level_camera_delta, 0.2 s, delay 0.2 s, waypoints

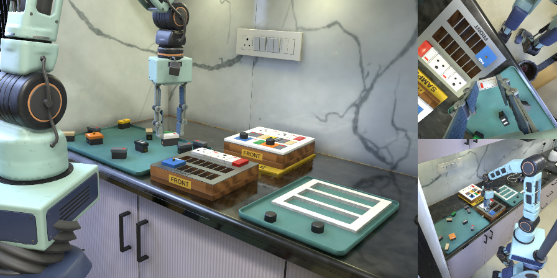R -91 300 1114, 0 100 1, -89 0 -46, 43. Base. Camera 421, 1 28 96, 100 -3 0

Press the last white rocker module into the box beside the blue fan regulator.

R526500455499467499490 B500500500
